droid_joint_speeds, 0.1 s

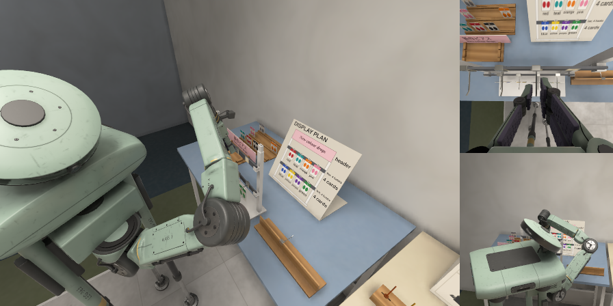R joints -15 120 -54 105 -69 103 72, 322 426 289, 15 33 -93, 86 -50 -4, 14. Torso joints 601. Base. Camera 681 -103 747, -44 67 -60, 86 51 -7

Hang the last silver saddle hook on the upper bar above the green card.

[0.02, -0.03, 0.22, -0.10, 0.05, 0.21, -0.22, 0.88, -0.010, 0.000, 0.000, 0.00]
